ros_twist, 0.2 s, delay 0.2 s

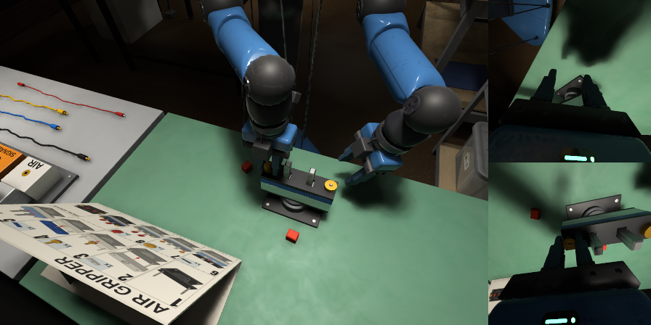R 576 -10 968, 0 0 -100, 32 95 0, 24. L 547 175 925, -14 -31 -94, 97 17 -20, 50. Base. Camera 913 6 1433, -59 -13 -80, -10 99 -8

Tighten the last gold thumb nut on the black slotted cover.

right_twist: {linear: {x: -0.003, y: 0.002, z: -0.001}, angular: {x: 0.00, y: 0.00, z: -1.17}}
right_gripper: {position: 0.013}
left_twist: {linear: {x: 0.000, y: 0.000, z: 0.000}, angular: {x: 0.00, y: 0.00, z: 0.00}}
left_gripper: {position: 0.050}
cmd_vel: {linear: {x: 0.000, y: 0.000}, angular: {z: 0.00}}
